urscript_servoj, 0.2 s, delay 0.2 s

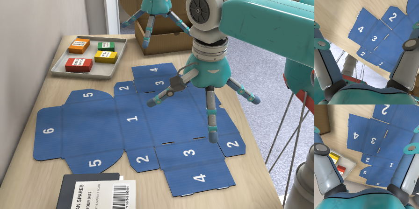R joints 88 67 -58 93 99 -105 -12, 498 -304 153, 0 -1 -100, 50 86 -1, 126, tips 0 -103 101, 104 0 100, 0 102 102, -102 0 103. L joints 117 41 -88 82 -63 88 52, 493 82 171, 0 0 -100, 98 -18 0, 126, tips 0 104 100, 104 0 101, 0 -104 101, -104 0 101. Torso joints 308. Base. Camera 698 552 573, -18 -77 -61, -97 23 0
servoj([1.5325, 1.1668, -1.0128, 1.6272, 1.7261, -1.8310, -0.2145]) # right
rq_move(0) # right
set_thumb([0.000, -0.103, 0.101]) # right
set_index([0.104, 0.000, 0.100]) # right
set_middle([0.000, 0.102, 0.102]) # right
set_ring([-0.102, 0.000, 0.103]) # right
servoj([2.0438, 0.7126, -1.5420, 1.4292, -1.1000, 1.5279, 0.9154]) # left
rq_move(0) # left
set_thumb([0.000, 0.104, 0.100]) # left
set_index([0.104, 0.000, 0.101]) # left
set_middle([0.000, -0.104, 0.101]) # left
set_ring([-0.104, 0.000, 0.101]) # left
set_torso([0.308])
set_base([0.000, 0.000, 0.0000])

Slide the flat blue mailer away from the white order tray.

servoj([1.5195, 1.1373, -1.0132, 1.6193, 1.7080, -1.8174, -0.3260]) # right
set_thumb([0.000, -0.093, 0.109]) # right
set_index([0.092, 0.000, 0.111]) # right
set_middle([0.000, 0.092, 0.111]) # right
set_ring([-0.092, 0.000, 0.111]) # right
servoj([2.0329, 0.6894, -1.5640, 1.4217, -1.1018, 1.4988, 1.0275]) # left
set_thumb([0.000, 0.094, 0.108]) # left
set_index([0.092, 0.000, 0.111]) # left
set_middle([0.000, -0.092, 0.111]) # left
set_ring([-0.092, 0.000, 0.111]) # left
set_base([0.000, 0.000, 0.0004])
